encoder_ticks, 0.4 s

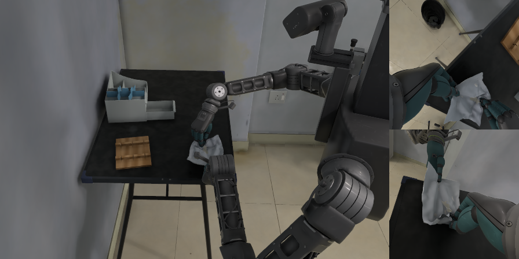R joints 58 54 -68 96 103 -55 -44, 527 -164 797, -3 13 -99, 28 95 12, 0, tips 15 42 123, 16 55 126, 6 45 63, -10 43 56. L joints 28 31 -49 122 45 -72 161, 451 -35 826, 27 -93 -26, -13 -30 95, 0, tips 18 -46 125, 22 -58 128, 5 -38 121, -13 -47 122. Torso joints 235. Base. Camera 175 897 1737, 27 -74 -61, -94 -35 2
2704,2659,1276,3143,3219,1424,1547,0,15,42,123,16,55,126,6,45,63,-10,43,56,2367,2402,1492,3435,2558,1225,3881,0,18,-46,125,22,-58,128,5,-38,121,-13,-47,122,235,0,0,2048

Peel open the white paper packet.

2636,2628,1364,3013,3429,1320,1243,0,21,81,98,27,8,94,6,45,63,-10,43,56,2367,2402,1492,3435,2557,1225,3882,0,22,-91,95,18,-21,109,6,-34,118,-13,-47,122,235,0,0,2048
